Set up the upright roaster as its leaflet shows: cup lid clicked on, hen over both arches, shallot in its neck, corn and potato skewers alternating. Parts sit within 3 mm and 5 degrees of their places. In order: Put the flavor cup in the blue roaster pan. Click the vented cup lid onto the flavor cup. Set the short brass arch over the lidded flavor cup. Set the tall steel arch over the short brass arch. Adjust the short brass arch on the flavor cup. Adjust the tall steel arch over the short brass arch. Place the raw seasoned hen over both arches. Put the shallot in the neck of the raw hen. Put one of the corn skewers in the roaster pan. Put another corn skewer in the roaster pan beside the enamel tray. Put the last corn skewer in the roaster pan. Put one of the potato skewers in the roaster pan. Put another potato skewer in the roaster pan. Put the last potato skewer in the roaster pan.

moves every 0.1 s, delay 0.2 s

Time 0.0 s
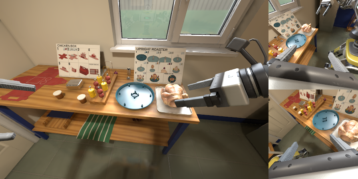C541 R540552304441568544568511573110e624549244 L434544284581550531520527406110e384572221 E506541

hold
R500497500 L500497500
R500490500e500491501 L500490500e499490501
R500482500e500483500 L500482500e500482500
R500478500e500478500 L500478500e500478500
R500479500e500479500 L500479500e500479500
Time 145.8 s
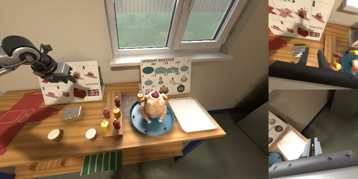C541 R641571303533579551584500445010e625546206 L419569346499587549600500503030e373533259 E506541

L500500499 B459498568
B458497570
R500500500 B459497568
B463498563
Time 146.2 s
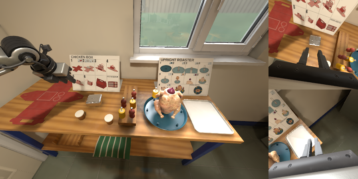C541 R641571304533579551584500445010e625546207 L418569346499586550600500503030e373533257 E506541

B468498556
B474498545
R501501500 L501500501 B481499531
B490500516
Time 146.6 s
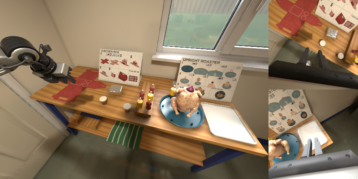C541 R641571304533579551584500445010e625546206 L419569346499586550600500503030e374533260 E506541

R501501500 L501501502 B498500507
L502501503 B501500509
B501500513
R500499499 B500500509
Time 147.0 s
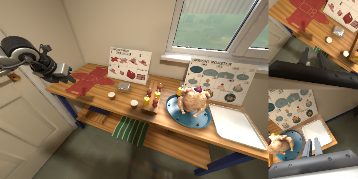C541 R641571303533579551584500445010e625546206 L419569346499586550600500503030e374533263 E506541

hold
L500500500
hold
hold
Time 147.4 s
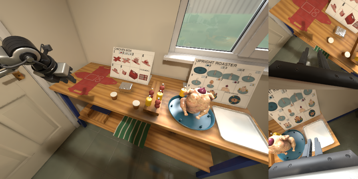C541 R641571303533579551584500445010e625546205 L419569346499586550600500503030e374533263 E506541

R506496498503503500520
R514492497507506500500
R521489496510508501500
R525486495512510501500
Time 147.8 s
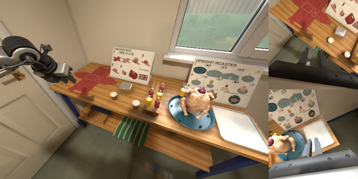C541 R643570303535577553582502443024e624548204 L419569346499587550600500503030e374533263 E506541

R527485494513512500500
R529485493514513500500
R528486494514512501500
R527487495514512502500e495509496
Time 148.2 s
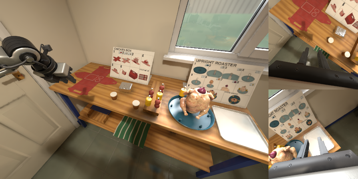C541 R654564300544567560572515432030e621554200 L419569346499587550600500503030e374533263 E506541

R526490496514512502500e496507497
R524492498514511503500
R521497500514511505500
R518502504514510506500
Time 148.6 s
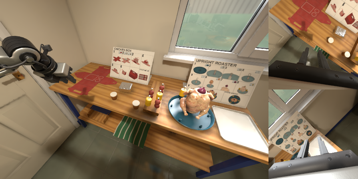C541 R668558298554554565556535425030e619558199 L419569346499587550600500503030e374533263 E506541

R511508510514508508500
R503512518514506510500
R492513530513502510500
R481512541512498510500
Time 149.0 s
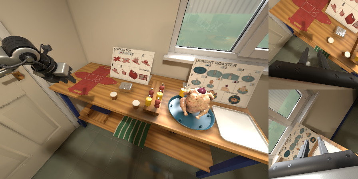C541 R673561301556547568542554427030e618562202 L419569346499587550600500503030e374533263 E506541

R473510545509495510500e508495520
R469508546507493509500e510489521
R466505544506492507500e510488522
R464503543505491506500e508489523
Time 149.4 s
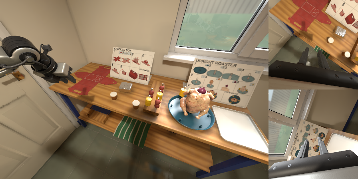C541 R664566319547543577534571439030e621561211 L419569346499587550600500503030e374533263 E506541

R461500541504490505500
R458496538503490504500
R456494535502489502500
R455492533501488501500
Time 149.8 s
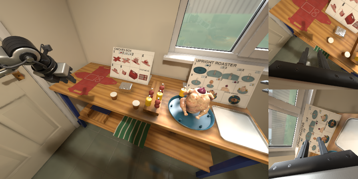C541 R648567338532541585535578449030e624558222 L419570346499586550600500503030e374533263 E506541

R453491531501488501500
R453490531501488501500
R453490531501488500500
R453490530501488500500
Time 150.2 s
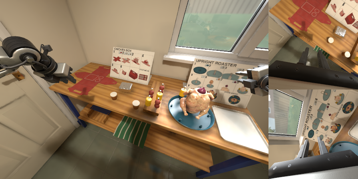C541 R628563353517540590542580457030e621562236 L419570346499587550600500503030e374533263 E506541

R452490528500487500500
R451491526500487499500
R450493522499487498500e488500529
R448495517498487496500e488498527
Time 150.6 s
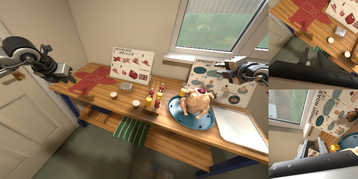C541 R607559366499539592549580466030e615565251 L419570346499587550600500503030e374533263 E506541

R446496512498487495500e486499525
R445498509497486494500e485498524
R445499507496486493500e485495525
R446500505496486492500e484495525
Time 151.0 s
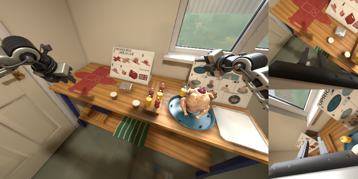C541 R583557373484543589560576475030e609564263 L419569346499586550600500503030e374533263 E506541

R445501504496485491500
R447502503496485491500
R455506500494487490500
R463511497493488489500
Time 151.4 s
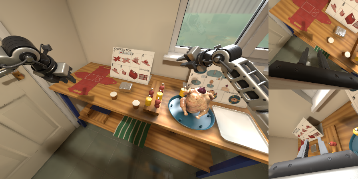C541 R559556376471551581574566486030e601561275 L419569346499587550600500503030e374533263 E506541

R473516494492490488500
R483521492491491487500
R491523490491492486500
R496524489491494485500
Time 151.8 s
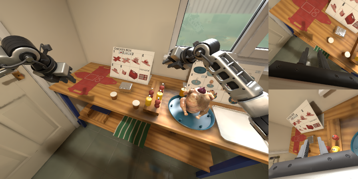C541 R544562374468565569586550493030e595557281 L419569346499587550600500503030e374533263 E506541

R500526488490495485500
R502526488490495485500
R504527487490495485500
R505527487490495485500
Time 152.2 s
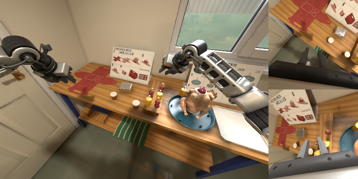C541 R543575369481582553597525496030e592555284 L419569346499587550600500503030e374533263 E506541

R505526488491495486500
R504525490492496488500
R503523494495498492500
R502519498497499496500
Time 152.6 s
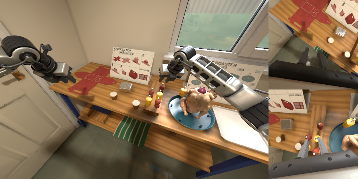C541 R544585364494591542600506501030e590555286 L419569346499587550600500503030e374533263 E506541

R501511500
hold
R500500500500500499500
hold
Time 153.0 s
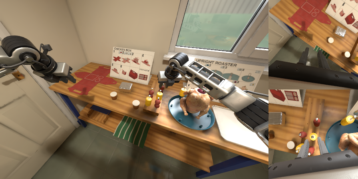C541 R545592363499593538600500502030e589556286 L419569346499587550600500503030e374533263 E506541

R499501501
R498509503500500499500
R497517506499500498500
R497522507
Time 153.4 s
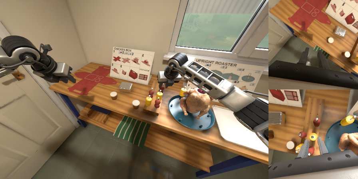C541 R545593363500592538600499502030e588556286 L419569346499587550600500503030e374533263 E506541

R498523506500500499500
R499520504
R499515503
R500509502
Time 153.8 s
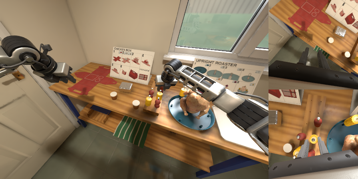C541 R544602366502593537600497502030e584559287 L419569346499587550600500503030e374533263 E506541

hold
hold
hold
hold
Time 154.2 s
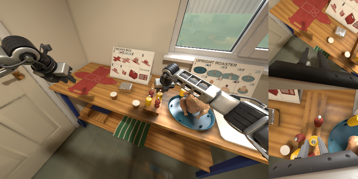C541 R544606366502593537600497502030e584560287 L419569346499587550600500503030e374533263 E506541

hold
R501499501
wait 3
R500500500500500500470
hold
hold
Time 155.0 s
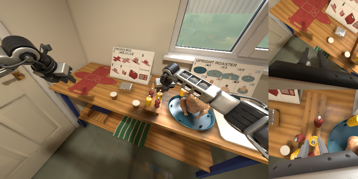C541 R544605367502593537600497502030e584560287 L419569346499587550600500503030e374533263 E506541

hold
R500494500
R500483500
R499469500
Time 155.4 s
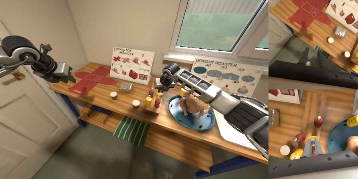C541 R544605367502593537600497502011e584559287 L419569346499587550600500503030e374533263 E506541

R499459500
R504453499
R511452496
R517452494
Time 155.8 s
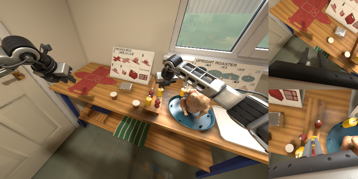C541 R544590367502593537600497502011e585552289 L419569346499587550600500503030e374533263 E506541

R521453493
R524454492
R526456491
R529459490
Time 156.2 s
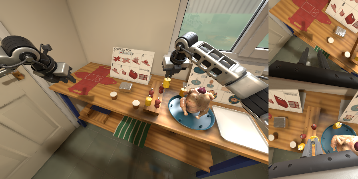C541 R552569364502593537600497502011e591542288 L419569346499587550600500503030e374533263 E506541

R533463489500500501500
R539470487
R543478485
R546485484
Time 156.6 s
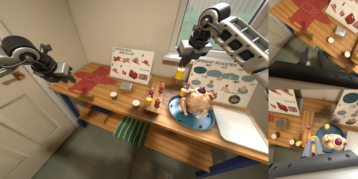C541 R566551359501593537600498502011e600535284 L419569346499587550600500503030e374533263 E506541

R548492484
R549497484500500501500
R549500483e521506475
R549501483e519505475
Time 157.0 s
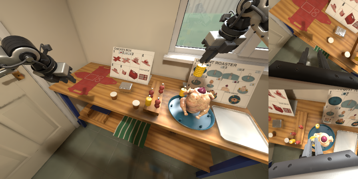C541 R587546352501593537600498502011e611534274 L419569346499587550600500503030e374533263 E506541

R549502484501500500500
R547508484
R544518485
R537528488
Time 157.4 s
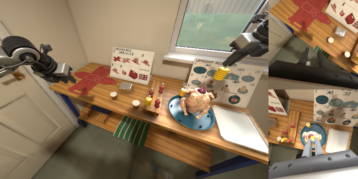C541 R609547344499592539600500503011e619536262 L419569346499587550600500503030e374533263 E506541

R527539491
R517547494
R508550497
R502551499
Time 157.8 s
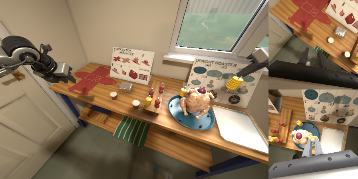C541 R623561339500592538600499502011e623541251 L419569346499587550600500503030e374533263 E506541

R500552500
R500549500
R500544500
R500536500
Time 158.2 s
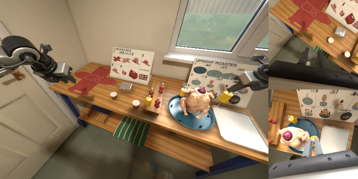C541 R624585339500592538600499503011e624547246 L419569346499587550600500503030e374533263 E506541

R500526500
R500515499
hold
R500500500
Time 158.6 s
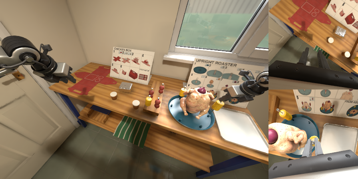C541 R624599339500592538600499503011e623550245 L419569346499587550600500503030e374533263 E506541

hold
hold
R499503499500500501508
R498507499499500501500
R499509500
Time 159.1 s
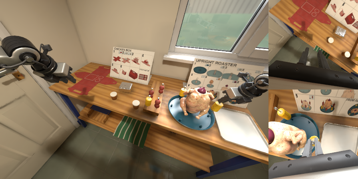C541 R624600339499592538600499503011e623550245 L419569346499587550600500503030e374533263 E506541

R500510500
R501509500
R501508500
R502508500
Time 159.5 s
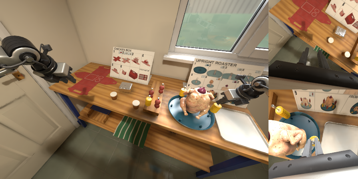C541 R624604339499593537600500502011e623552246 L419569346499587550600500503030e374533263 E506541

R502508500
R501505500
hold
hold
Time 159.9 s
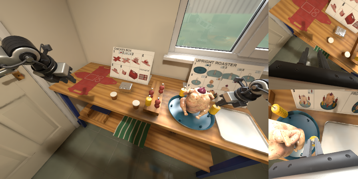C541 R625607339499593538600500503011e622553246 L419569346499587550600500503030e374533263 E506541

R500501499500500500519
hold
hold
hold
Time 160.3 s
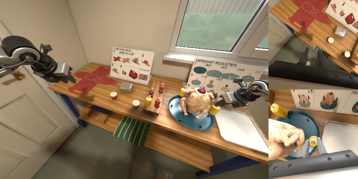C541 R625608338499593538600500503030e623553246 L419569346499587550600500503030e374533263 E506541

R500493500
R500483497
R501470495
R500459496
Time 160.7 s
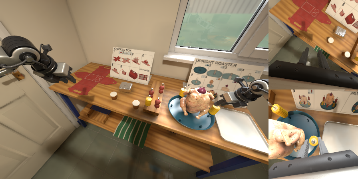C541 R625604338499593538600500502030e623551245 L419569346499587550600500503030e374533263 E506541

R494455498
R484457500
R472466503
R459479506
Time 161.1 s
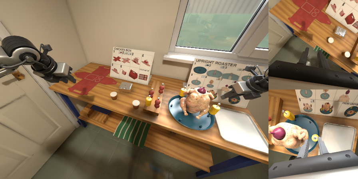C541 R622585337499592538600500502030e625546245 L419569346499587550600500503030e374533263 E506541

R451491508
R448497508
R448499507499500500500
R448500507
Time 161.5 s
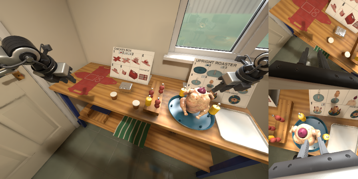C541 R601579340499593538600500502030e622548252 L419569346499587550600500503030e374533263 E506541

R448501507
R448500507
R448500507
R448500507
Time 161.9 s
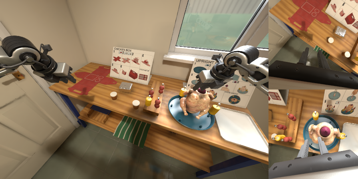C541 R578579343499593537600500502030e614551264 L419569346499587550600500503030e374533263 E506541

R448500507
R448500507
R448500507
R448501507
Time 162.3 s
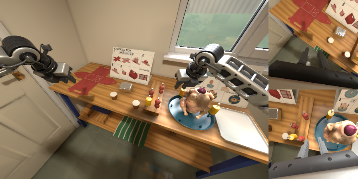C541 R555579346499593537600500502030e602553277 L419569346499587550600500503030e374533263 E506541

R449502507
R449504507
R457511506500500500500
R471523504
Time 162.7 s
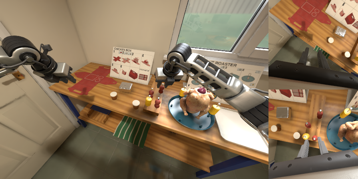C541 R532580350499593537600500502030e586554288 L419569346499587550600500503030e374533263 E506541

R485528503
R495523502
R499515501
hold
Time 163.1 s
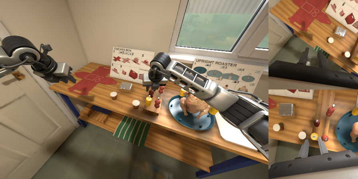C541 R523590351500593537600500502030e580558289 L419569346499587550600500503030e374533263 E506541

R501501501
hold
hold
R501509502500500501500
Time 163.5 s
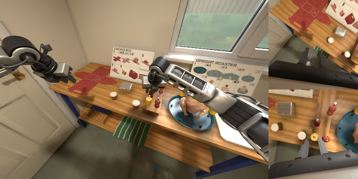C541 R523592351499593537600500502030e580558289 L419569346499587550600500503030e374533263 E506541

R501518505500500502500
R501523505500500502500
R500523505
R499520504
